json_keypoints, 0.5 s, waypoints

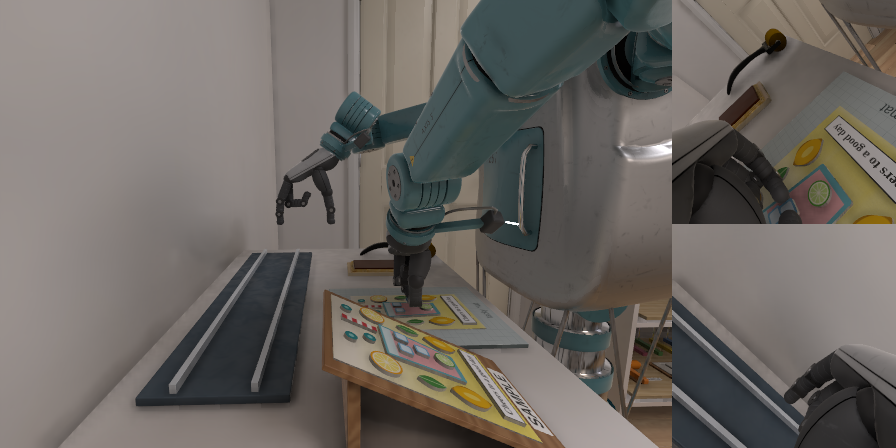R 498 -76 124, 0 0 -100, 100 -1 0, 57, tips 15 -3 125, 15 96 125, 7 43 74. L 333 105 18, 0 0 -100, 0 100 0, 3, tips 18 -33 107, 19 -58 108, 7 -45 63. Base. Camera 461 623 234, -3 -98 -17, -100 3 -1
{"right": {"points": [498.6, -76.8, 244.4, 459.7, -76.2, 124.5, 536.7, -76.8, 124.3], "thumb": [14.8, -2.5, 124.6], "index": [15.1, 95.6, 125.1], "middle": [6.6, 43.1, 74.2]}, "left": {"points": [332.9, 105.4, 138.3, 333.2, 116.7, 18.3, 333.1, 93.6, 18.3], "thumb": [17.7, -33.3, 106.6], "index": [18.6, -58.0, 107.6], "middle": [6.6, -44.9, 62.8]}, "base": [0.0, 0.0, 0.000]}

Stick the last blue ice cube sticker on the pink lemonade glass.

{"right": {"points": [498.4, -76.8, 244.4, 459.6, -76.2, 124.5, 536.5, -76.7, 124.3], "index": [15.2, 95.6, 125.1], "middle": [6.6, 43.2, 73.4]}, "left": {"points": [332.8, 104.2, 125.8, 333.0, 115.6, 5.8, 332.7, 92.2, 5.9], "thumb": [17.7, -32.3, 106.5], "index": [18.4, -59.1, 107.7], "middle": [6.6, -45.0, 62.7]}, "base": [-0.1, 0.1, 0.000]}
